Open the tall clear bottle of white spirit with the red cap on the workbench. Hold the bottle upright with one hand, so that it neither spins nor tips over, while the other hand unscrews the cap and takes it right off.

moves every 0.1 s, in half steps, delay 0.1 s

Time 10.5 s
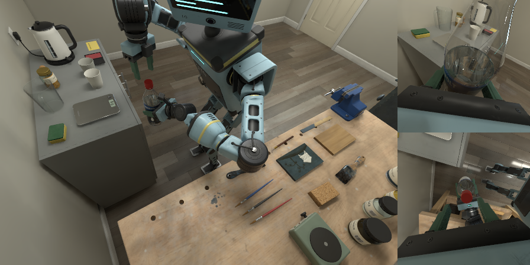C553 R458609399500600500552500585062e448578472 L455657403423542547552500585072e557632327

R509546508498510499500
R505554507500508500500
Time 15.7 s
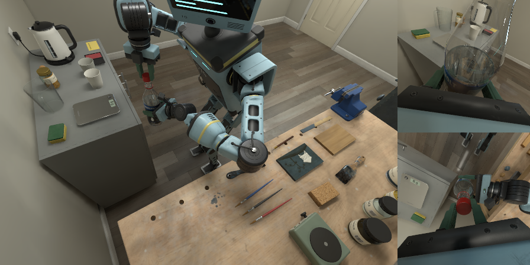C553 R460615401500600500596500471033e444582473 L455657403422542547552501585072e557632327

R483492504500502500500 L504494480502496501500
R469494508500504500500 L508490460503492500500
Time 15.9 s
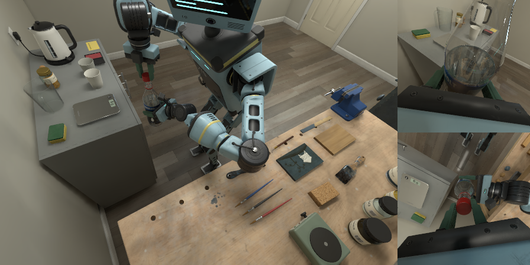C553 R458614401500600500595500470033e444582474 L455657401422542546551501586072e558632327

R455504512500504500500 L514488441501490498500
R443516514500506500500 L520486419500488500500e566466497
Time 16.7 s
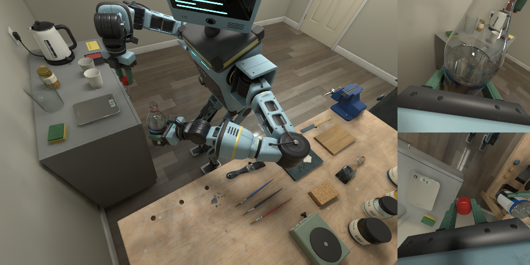C553 R433629407501600500593499464033e434592483 L468652361414542531534500594072e590622329

R455566512499504502500 L544494398500488500500
R458570512 L547496397500488500500
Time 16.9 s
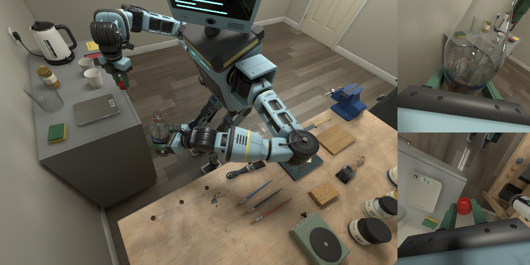C553 R429635408501600500593499463033e432594484 L471652353414542528530500595072e594622330

R462572510502502501500 L547498400499488502500
R469574508502504501500e487532509 L547500400499488502500e525496514
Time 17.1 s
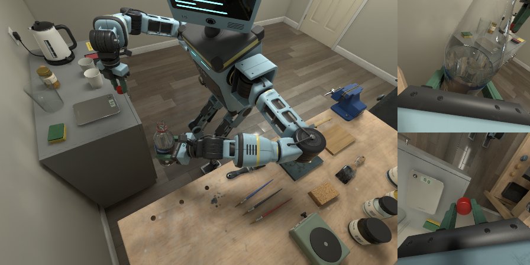C553 R424645410500600500593500462033e429601486 L478652339412542523525500597072e603621334

R472576505500504500500e490532512 L550502400500490500500e532496518
R476578506 L551502401500490500500e527500515
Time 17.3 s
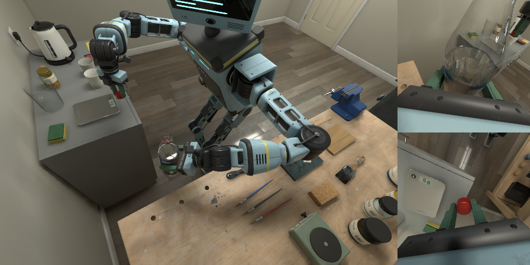C553 R421653410500600500592500461033e428604487 L483652328411542520521500598072e606621336

R479578506500502500500 L548504402500490500500e521502510
R482578506500504500500 L548508402498490499500e513502506
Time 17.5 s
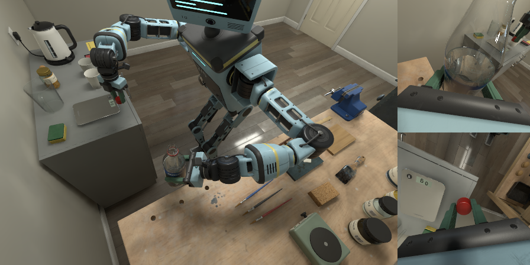C553 R420660411500600500592500461033e427607488 L487653320411542517519500598072e608621336

R485580503500504500500 L547508400498490499500e507500501
R487582502499504502500 L547514400500490500500e498502499
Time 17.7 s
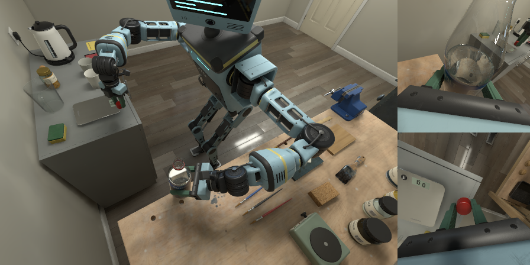C553 R418668411500600500591500459033e426611488 L492654309410542514515500599072e609621337

R490582502 L545520402500492500500
R495576503500502500500 L543526410500492500500
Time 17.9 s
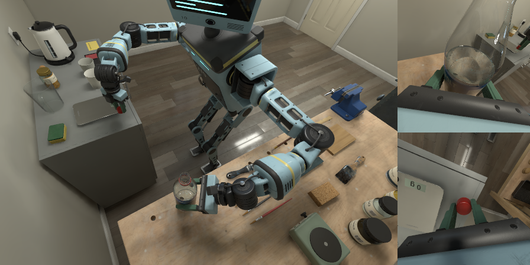C553 R417677412500600500591500458033e426616488 L497655298410542511512500599072e609621337

R497564500500504500500 L534526424
R500552500 L526528443500496500500
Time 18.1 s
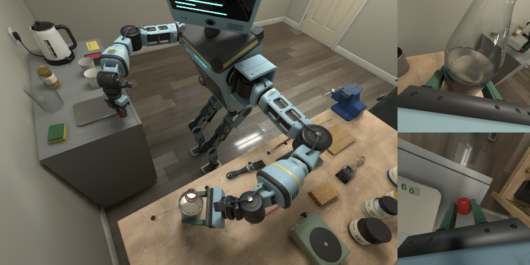C553 R416685412500600500590500457033e425620488 L502658288409542509509500600072e607622336

R500542500500502500500 L517528462500496500500
R499530502 L510524479
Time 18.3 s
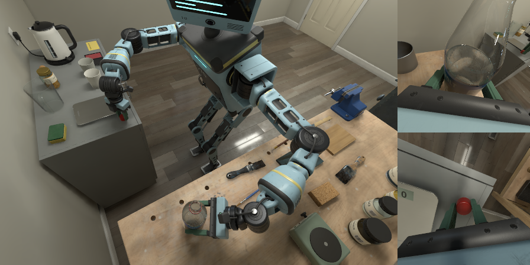C553 R416692412500600500590500456033e426625488 L504663282409542508508499600072e604622334

R499522502 L504516490
R499512502 L500510497498498499500
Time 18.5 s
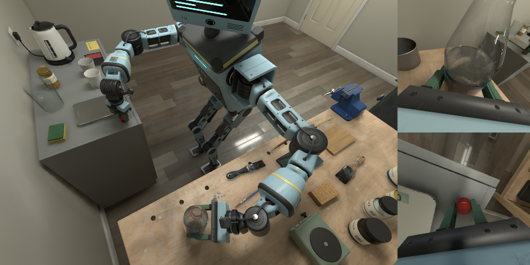C553 R416694412500600500590500456033e426625488 L505664281409541507508500600072e604623334

R502506501
L502502501
